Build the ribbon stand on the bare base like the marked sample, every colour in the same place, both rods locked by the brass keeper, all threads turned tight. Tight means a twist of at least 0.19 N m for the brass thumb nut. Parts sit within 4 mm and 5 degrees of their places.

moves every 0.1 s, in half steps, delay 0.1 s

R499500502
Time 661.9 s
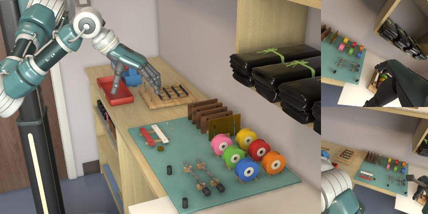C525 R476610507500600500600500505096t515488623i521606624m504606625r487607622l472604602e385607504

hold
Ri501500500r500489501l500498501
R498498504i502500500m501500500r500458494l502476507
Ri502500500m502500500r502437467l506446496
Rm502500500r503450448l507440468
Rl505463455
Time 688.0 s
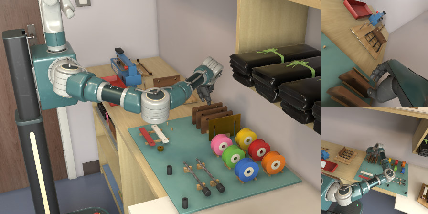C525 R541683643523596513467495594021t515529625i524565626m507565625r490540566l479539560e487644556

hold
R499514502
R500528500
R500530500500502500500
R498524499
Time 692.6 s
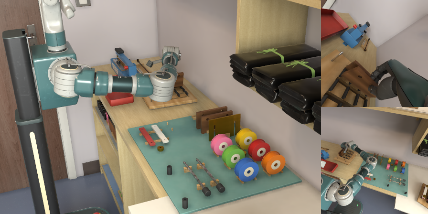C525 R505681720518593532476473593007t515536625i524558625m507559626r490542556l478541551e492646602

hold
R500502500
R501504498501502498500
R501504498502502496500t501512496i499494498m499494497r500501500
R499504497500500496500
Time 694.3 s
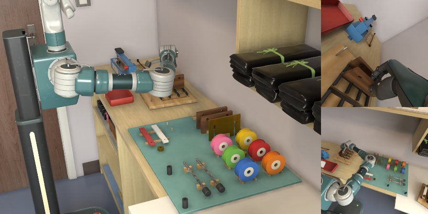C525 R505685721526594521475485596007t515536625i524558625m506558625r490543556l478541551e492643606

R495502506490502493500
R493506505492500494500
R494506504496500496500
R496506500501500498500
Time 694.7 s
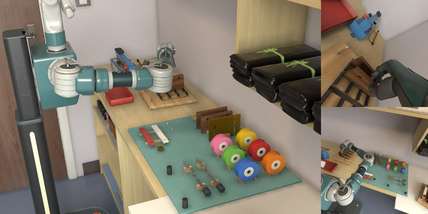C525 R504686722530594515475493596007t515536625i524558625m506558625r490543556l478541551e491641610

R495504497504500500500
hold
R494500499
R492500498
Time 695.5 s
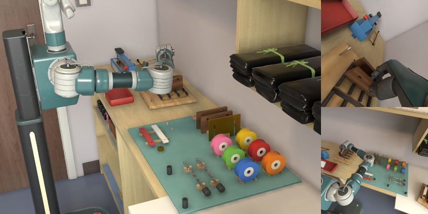C525 R503687721529594516475491596007t515536625i524558625m506558625r490543556l478541551e491642609

R501502503499500506500t500512496
R502502501
R501502498503500504500
R500502500502500501500
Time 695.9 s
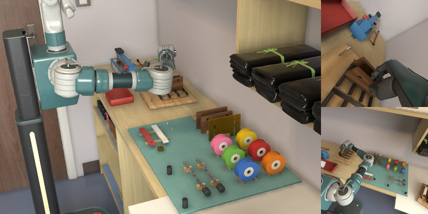C525 R503688722525595516475491596007t515536625i524558625m506558625r490543556l478541551e491643610

R499504506496500498500
R498506508495500497500
R497508505496500498500
R497508501
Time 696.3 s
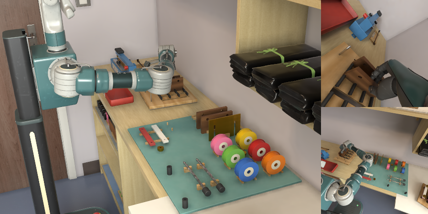C525 R503689722526596514475492597007t514536625i524558625m506558625r490543556l478541551e491643611

R497508501498500499500
hold
R497502501
hold
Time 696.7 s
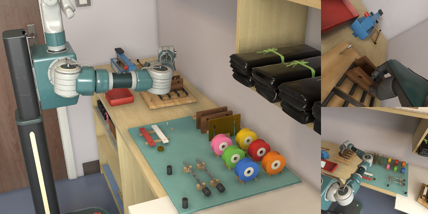C525 R503690723526596513475493597007t514536625i524558625m506559625r490543556l478541551e490644612

hold
Rt501508498i499496499m500496498
Rt500502500i500499500m500499500
Rt500499500i500501500m500501500
Rt500499500i500502500m500502500
Rt500498500i500502500m500502500
Rt500498500i500503500m500503500
Rt500495500i500504500m500504500r500499502l500499501
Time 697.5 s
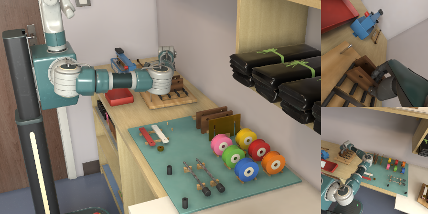C525 R503691723526596513475493597012t514533625i524560626m506561625r490543556l478541551e490644612

Rt501496500m500503500r500500504l501497503
Rr500499504l501498505
Rr500497504
R498494499r500498504
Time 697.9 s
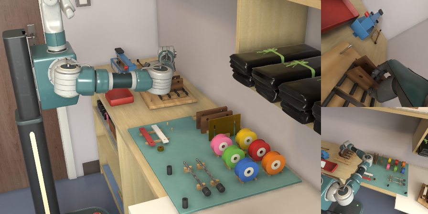C525 R503691723526596513475493597020t515529625i524564626m506564625r490542560l479539554e490644612

R498476499r500499505l500500502e502484501
R502462492t500499500i500501500m500501500e505476491
R511462470l500500502e509484473
R524472445500498500500e513490448
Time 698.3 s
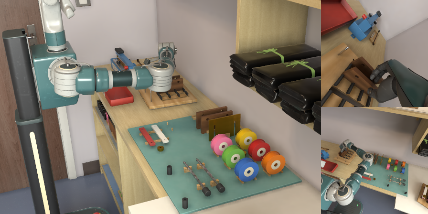C525 R504685721526596513475493597021t515529625i524565626m506565625r490540565l478539557e491641611

R534484423l501500502
R539496410499498502500
R541500406497496501500
R540498408
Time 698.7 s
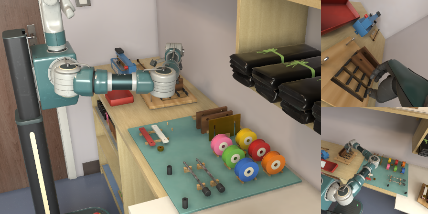C525 R511682706526596514474493596022t515528625i524565626m506565625r490540566l479539559e494640597

R539500410497498501500e498506425
R540500408e495500426
R540498408499498502500
R540498408499496502500
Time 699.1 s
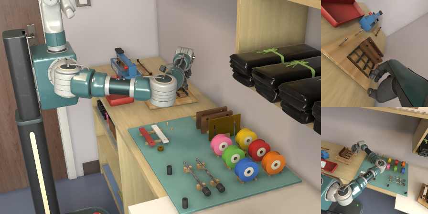C525 R522682683525596513472494596022t515528625i524565626m506565625r490540566l479539559e494641580

R541498411
R541498411497498501500
R540498408e483498444
R540498408498498499500e483496449
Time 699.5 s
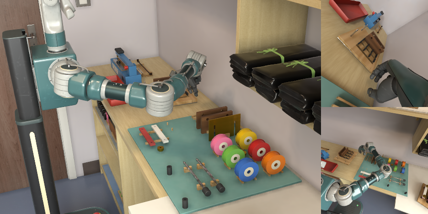C525 R531682663524596513470494595022t515528625i524565626m506565625r490540566l479539559e491643565

R542498409498496499500e482502455
R541500411e485502463
R538500416499498502500
R533500427
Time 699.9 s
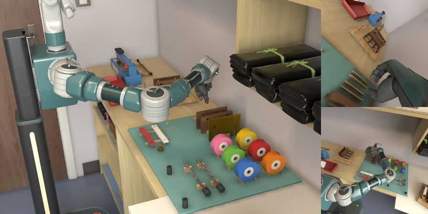C525 R539682645524596513469495595022t515528625i524565626m506565625r490540566l479539559e487643555

R522504448
R513506471
R504504488498500499500
hold
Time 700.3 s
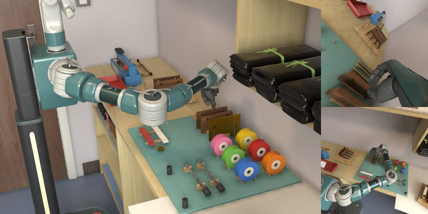C525 R545683632523596513468495595022t515528625i524565626m506565625r490540566l479539559e485643551

hold
R497514501
R500528500497498501500
R500530500
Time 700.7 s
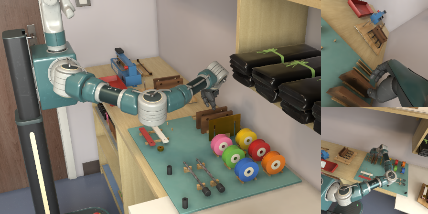C525 R545685632523596513468495595022t515528625i524565626m506565625r490540566l479539559e485644550

R499524502
R497514501
hold
hold
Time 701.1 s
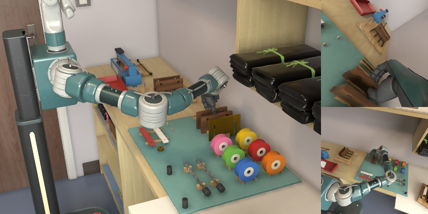C525 R545690632523597512467496594022t515528625i524565626m506565625r490540566l479539559e485646551

Rt500505500i500496500m500497500
Rt500507500i500494500m500495500
Ri500494500m500495500
Rt500506500i500494500m500495500
Rt500506500i500494500m500495500
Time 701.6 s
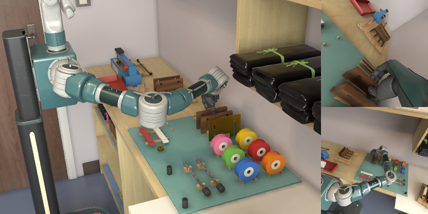C525 R545690632523597512467496594011t515534625i524560626m506560625r490540566l479539559e485646551

Rt500501499i500499499m500495499
Rt501507498i499497499m500498499
Rt501512496i499495498m500498498r500500498l500500499
Rt502516495i498493498m500496498r500500497l500500497
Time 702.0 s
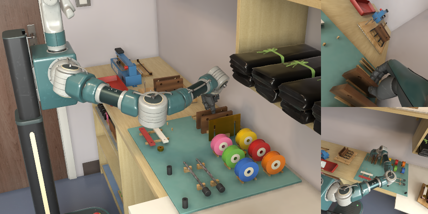C525 R545690632523597512467496594009t515534625i524558626m506558626r490540566l479539559e485646551

Rt501514495m500495497
Ri498492497r500500497l501501497
Rr500500497
Rl501501498
Rr500500497l500500498
hold
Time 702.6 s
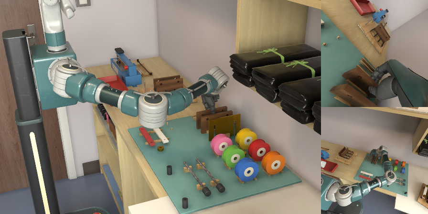C525 R545690632523597512467496594007t515536625i524558626m506559625r490540561l479540554e485646551

R497494501r500501497l500500498
R496480503
R493466510e504484502
R479470537503502499500r499501499l500501499e507486508
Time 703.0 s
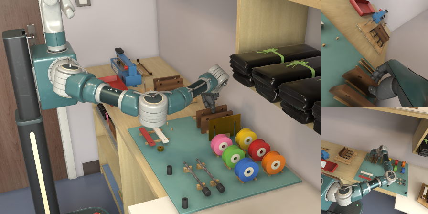C525 R545687632523597512467496594007t515536625i524558626m506559625r490541557l479540552e485646551

R466480563504502500500e508496515
R457488581505502503500e511504526
R456490587507502504500t502513496i499493498r500501499l500501499e513504531
R456492587508502502500e514504534
